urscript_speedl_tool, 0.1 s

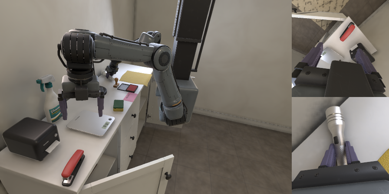R -271 616 1360, -36 87 35, 73 2 69, 29. L -170 330 428, -5 100 3, -94 -4 -33, 94. Base. Camera 1439, 5 51 86, 100 -9 0

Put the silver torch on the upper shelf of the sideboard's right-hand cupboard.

speedl(in_tool([0.051, 0.016, -0.106, 0.03, -0.02, 0.02]), a=5) # right
rq_move(255) # right
speedl(in_tool([0.000, 0.000, 0.000, 0.00, 0.00, 0.00]), a=5) # left
rq_move(0) # left
set_base([0.000, 0.000, 0.00])
